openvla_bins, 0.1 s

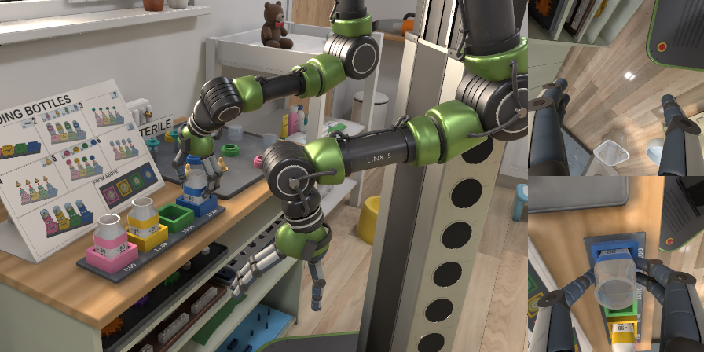R -159 25 1198, -5 91 41, 86 25 -45, 47, tips 0 -32 145, 12 32 146, -12 32 146. L 24 204 873, -34 87 34, 92 25 29, 126, tips 0 75 145, 12 -74 147, -12 -74 147. Base. Camera 592, 5 -91 -41

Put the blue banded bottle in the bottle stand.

128 128 128 128 128 128 105 128 127 128 128 128 128 128 128 128 128 128 128 128 128 128 255 128 128 128 128 128 128 128 128 128 128 128 128
